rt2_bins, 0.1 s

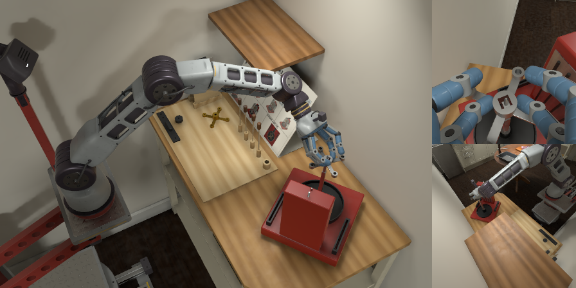R 987 -377 319, 17 -80 -58, -98 -21 1, 43, tips 18 -30 146, 18 30 147, -18 20 150, -18 -18 150. Base. Camera 336 -1010 1421, 26 59 -77, 89 -45 -5

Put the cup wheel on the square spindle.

0 128 128 120 128 128 128 166 128 128 128 128 128 128 128 128 128 128 128 128 128 128 128
